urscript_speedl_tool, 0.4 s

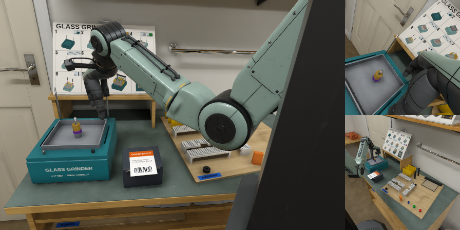R -232 308 659, 0 100 1, -53 -1 85, 57, tips 20 3 149, 19 107 150, 8 52 89, -13 49 80. Base. Camera 509, 2 44 90, 100 -5 0

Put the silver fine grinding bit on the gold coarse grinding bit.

speedl(in_tool([-0.245, -0.113, 0.029, -0.02, -0.01, 0.25]), a=5)
rq_move(182)
set_thumb([0.003, 0.033, -0.042])
set_index([0.005, -0.035, -0.049])
set_middle([0.000, 0.000, 0.000])
set_ring([0.000, 0.000, 0.000])
set_base([0.000, 0.000, 0.000])
